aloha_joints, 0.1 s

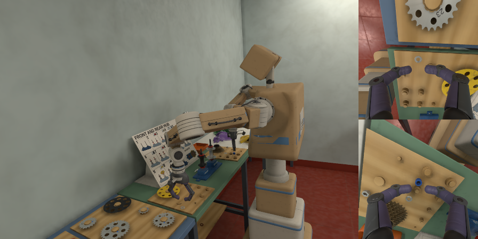R joints 97 41 -123 114 -62 -7 46, 333 -295 840, 0 0 -100, -39 92 0, 25, tips 0 -21 130, 0 20 130. L joints 99 60 -122 104 -64 -2 -43, 343 414 848, 1 0 -100, 100 7 1, 25, tips 0 21 130, 0 -21 131. Torso joints 518. Base. Camera -199 1174 1426, 54 -81 -20, -84 -53 -11
[1.732, 1.046, -2.130, 1.824, -1.122, -0.040, -0.749, 0.20, 0.000, 0.021, 0.130, 0.000, -0.021, 0.131, 1.701, 0.721, -2.144, 1.981, -1.076, -0.117, 0.805, 0.20, 0.000, -0.021, 0.130, 0.000, 0.020, 0.130, 0.518, 0.000, 0.000, 0.000]

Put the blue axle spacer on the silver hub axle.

[1.732, 1.046, -2.130, 1.824, -1.122, -0.040, -0.749, 0.20, 0.000, 0.021, 0.130, 0.000, -0.021, 0.131, 1.649, 0.706, -2.153, 1.938, -1.043, -0.147, 0.777, 0.20, 0.000, -0.021, 0.130, 0.000, 0.020, 0.131, 0.518, 0.000, 0.000, 0.000]
